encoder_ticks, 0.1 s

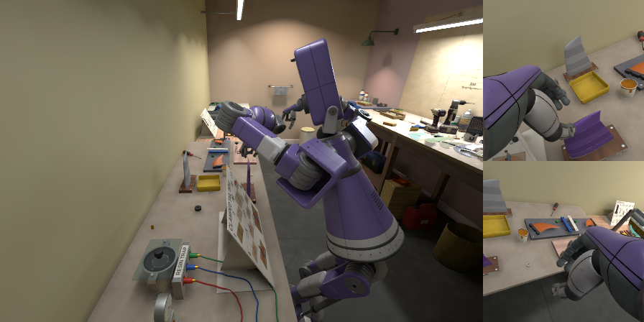R joints 154 86 -101 116 -85 78 -145, 439 -331 348, -1 20 -98, 100 0 -1, 29, tips 15 25 125, 24 69 126, 7 69 125, -10 41 66. L joints 141 13 -104 118 75 -96 151, 459 -19 257, 22 -18 -96, -73 -68 -4, 32, tips 15 -23 124, 23 -70 125, 6 -70 125, -10 -40 66. Torso joints 440. Base. Camera -196 783 698, 60 -68 -42, -75 -67 1
3806,3029,900,3368,1077,2933,402,29,15,25,125,24,69,126,7,69,125,-10,41,66,3651,2193,867,3387,2898,950,3763,32,15,-23,124,23,-70,125,6,-70,125,-10,-40,66,440,0,0,2048

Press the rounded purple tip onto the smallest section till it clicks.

3806,3028,901,3367,1077,2934,402,29,15,24,125,24,69,126,7,69,125,-10,41,66,3687,2229,899,3457,2946,921,3784,32,15,-23,124,23,-70,125,6,-70,125,-10,-41,66,439,0,0,2048
